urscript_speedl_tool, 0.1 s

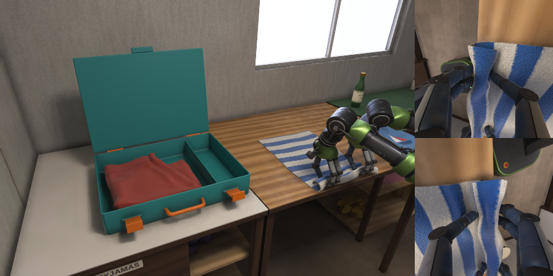R 575 597 880, 10 97 -23, 38 -25 -89, 25, tips 0 -21 144, 12 22 146, -12 22 146. L 421 597 809, 11 96 -24, -38 27 89, 25, tips 0 20 145, 12 -22 147, -12 -22 147. Base. Camera 620, 0 46 89, 100 1 0

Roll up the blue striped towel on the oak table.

speedl(in_tool([0.003, -0.006, -0.011, -0.40, 0.00, 0.01]), a=5) # right
rq_move(255) # right
set_thumb([0.000, 0.040, -0.009]) # right
set_index([0.000, -0.026, -0.006]) # right
set_middle([0.000, -0.026, -0.006]) # right
speedl(in_tool([0.003, 0.005, -0.011, 0.40, -0.01, 0.01]), a=5) # left
rq_move(200) # left
set_thumb([0.000, 0.000, 0.000]) # left
set_index([0.000, 0.000, 0.000]) # left
set_middle([0.000, 0.000, 0.000]) # left
set_base([0.000, 0.000, 0.00])
